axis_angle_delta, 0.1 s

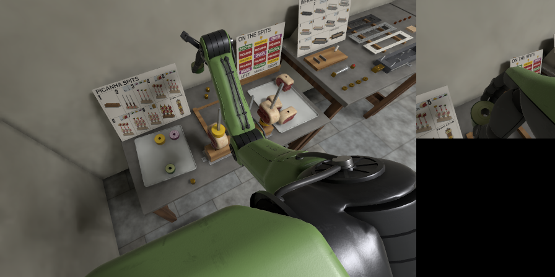R 664 -221 431, 32 34 -88, 71 -71 -1, 41, tips 15 20 124, 23 76 125, 7 76 125, -10 42 56. Base. Camera 112 -26 894, 46 -20 -87, -40 -92 0

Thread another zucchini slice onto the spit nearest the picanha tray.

position: 0.0 -0.1 0.1; rotation: 0.23 -0.10 -0.97 0.2; gripper: 2.6; thumb: 0.1 0.8 -0.1; index: 0.0 -0.3 0.0; middle: 0.0 -0.3 -0.1; ring: 0.0 0.0 0.1
base: 0.0 0.0 -6.7
